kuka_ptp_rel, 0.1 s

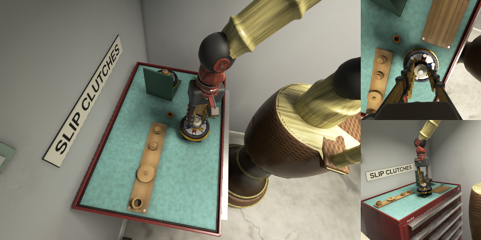R joints -26 2 34 102 -1 42 87, 463 212 100, 0 -1 -100, -86 -50 0, 33. Torso joints 310. Camera 452 542 609, 11 -51 -85, -94 -33 8

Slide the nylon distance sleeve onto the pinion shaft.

PTP_REL {A1 0.00, A2 0.17, A3 0.15, A4 -0.02, A5 0.00, A6 -0.31, A7 0.00}
GRIP(23.2)
